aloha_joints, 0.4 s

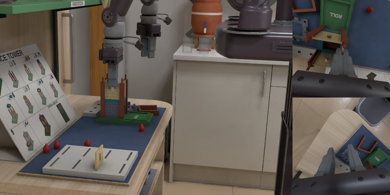R joints 8 13 51 86 0 29 -57, 420 -238 208, 1 0 -100, -76 65 -1, 32. L joints -18 45 27 78 0 30 21, 485 54 149, 1 0 -100, -4 100 0, 3. Torso joints 897. Base. Camera 112 1452 467, 18 -95 -25, -98 -19 2
[-0.308, 0.786, 0.470, 1.353, -0.006, 0.522, 0.358, 0.03, 0.134, 0.234, 0.896, 1.496, -0.001, 0.504, -1.001, 0.34, 0.897, 0.000, 0.000, 0.000]

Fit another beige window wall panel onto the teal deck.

[-0.309, 0.786, 0.469, 1.352, -0.007, 0.524, 0.359, 0.17, 0.134, 0.235, 0.896, 1.495, -0.001, 0.504, -1.001, 0.34, 0.897, 0.000, 0.000, 0.000]
